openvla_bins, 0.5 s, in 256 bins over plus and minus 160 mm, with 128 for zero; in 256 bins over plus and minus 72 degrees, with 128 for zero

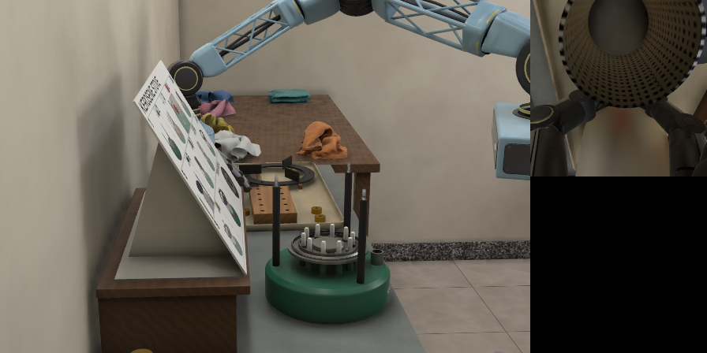R -164 40 1754, 9 98 20, 99 -11 7, 24, tips 0 -26 175, 30 119 162, 0 21 177, -30 119 162. Base. Camera 1369, 0 -96 -29

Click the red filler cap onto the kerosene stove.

128 83 114 128 128 128 15 128 129 128 128 118 135 128 127 128 128 118 135 128 128 128
